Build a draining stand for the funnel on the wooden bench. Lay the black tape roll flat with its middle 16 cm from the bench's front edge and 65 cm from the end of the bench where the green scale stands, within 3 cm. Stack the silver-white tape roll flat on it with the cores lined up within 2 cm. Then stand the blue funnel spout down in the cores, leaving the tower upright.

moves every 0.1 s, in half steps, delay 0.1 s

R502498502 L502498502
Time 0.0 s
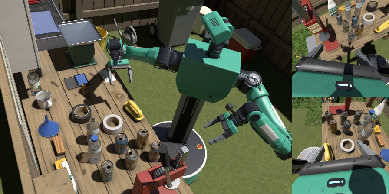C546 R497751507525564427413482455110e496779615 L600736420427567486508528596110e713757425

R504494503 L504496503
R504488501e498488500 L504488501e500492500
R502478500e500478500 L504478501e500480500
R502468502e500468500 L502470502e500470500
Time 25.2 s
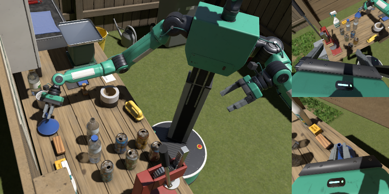C546 R402787464483558420402495518016e494751551 L600679420428567486508528596110e713700425

R539434521502474525500e503500549
R543440520501472527500e503498549
R543440520501472529500
R545440520501474529500
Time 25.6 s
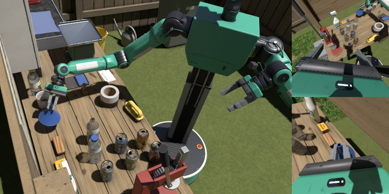C546 R409773469486556419403476500016e496752563 L600679420427567486508528596110e713700425

R545442520501474527500
R545444520501472527500
R543448520501474529500
R546452518501474529500
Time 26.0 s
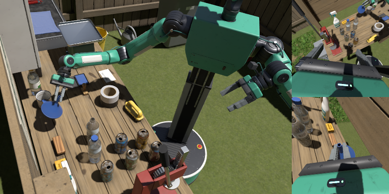C546 R418761473491555417413456480016e497751572 L600679420427567486508528596110e713700425

R546454518501474529500
R546456518501474529500
R546460516499474526500
R546464516499474528500
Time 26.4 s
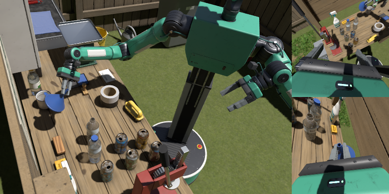C546 R428751477495555416430438464016e499750580 L600679420427567486508528596110e713700425

R546466516499474528500
R546470514499474528500
R546472514497474528500
R546474514497474528500
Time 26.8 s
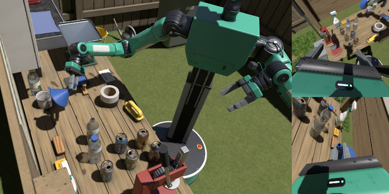C546 R437744480499554416453425453016e501749586 L600679420427567486508528596110e713700425

R547478512499474528500
R547482512497474528500 L499502504500502500495
R547484512497474528500 L493508507500504500500
R547488510497474530500 L481518513498508502500
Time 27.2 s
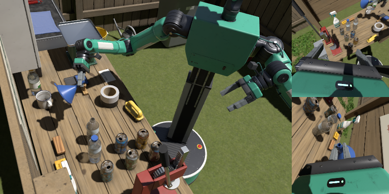C546 R447740483504553415481417448016e504749591 L600679420427567486508528596110e713700425

R547490510495474530500 L468530521495514503495
R547492510495474528500 L452544530495522503500
R547496510495476528500 L436556537495528503495
R547500508495476530500 L428564540493532505500
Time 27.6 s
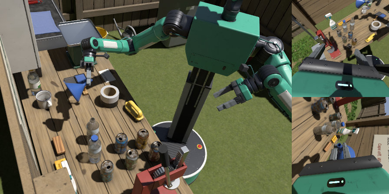C546 R457738485509552415510414449016e508750595 L592686424425566493518531593100e708705425

R548502506495474530500 L428566542493534505495
R548504506493474527500 L429566544493534505500
R550508507493476527500 L429566544493534505495
R550512507493476529500 L430564542493534505500
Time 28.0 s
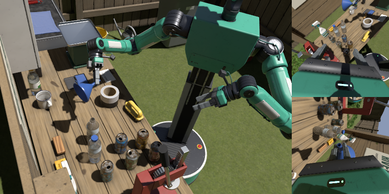C546 R467739486514551415538418457016e513751598 L575701433423564509540536584090e697715426

R550514507493476529500 L430564542493534505495
R548518504491476527500 L430566542493534505500
R548522502491474529500 L430566542493534505495
R550524503491474529500 L430566542493534505500
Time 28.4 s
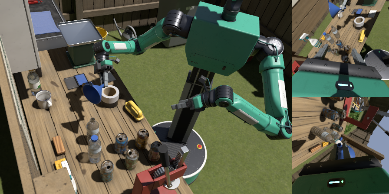C546 R477742487518549415562427471016e520753601 L559716443426562526559542569080e683723428

R550526503491476529500 L431566543493534505495
R548530502491476529500 L431566543493534505500
R548530502491476529500 L431566543493532505495
R551532501491476529500 L431566543493532505500e419520530
